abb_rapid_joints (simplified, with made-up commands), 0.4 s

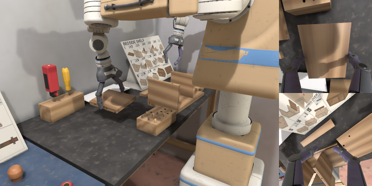R joints 103 58 -112 89 -66 15 -110, 428 -393 155, 10 23 -97, -60 -76 -25, 41, tips 0 -29 146, 0 29 147. L joints 87 6 -103 57 -70 12 48, 456 100 88, -6 -18 -98, 8 98 -18, 112, tips 0 65 146, 0 -63 147. Torso joints 530. Base. Camera -103 732 430, 52 -78 -36, -83 -56 0
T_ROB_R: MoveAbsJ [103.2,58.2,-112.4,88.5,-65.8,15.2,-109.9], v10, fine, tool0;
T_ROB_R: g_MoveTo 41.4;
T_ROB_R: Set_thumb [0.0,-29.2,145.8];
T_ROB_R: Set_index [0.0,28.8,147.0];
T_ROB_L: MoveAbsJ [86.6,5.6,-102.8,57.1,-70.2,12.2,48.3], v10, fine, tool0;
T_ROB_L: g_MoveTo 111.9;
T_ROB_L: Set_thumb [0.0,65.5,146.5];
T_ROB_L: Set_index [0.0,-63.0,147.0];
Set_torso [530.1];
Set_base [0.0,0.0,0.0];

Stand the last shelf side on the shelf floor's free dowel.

T_ROB_R: MoveAbsJ [105.1,57.6,-107.1,102.0,-58.8,16.3,-101.2], v300, fine, tool0;
T_ROB_R: g_MoveTo 41.7;
T_ROB_R: Set_thumb [0.0,-29.5,146.6];
T_ROB_R: Set_index [0.0,28.9,147.0];
T_ROB_L: MoveAbsJ [83.8,6.3,-93.7,55.3,-63.2,27.0,38.7], v300, fine, tool0;
T_ROB_L: g_MoveTo 97.4;
T_ROB_L: Set_thumb [0.0,48.3,148.7];
T_ROB_L: Set_index [0.0,-35.8,149.0];
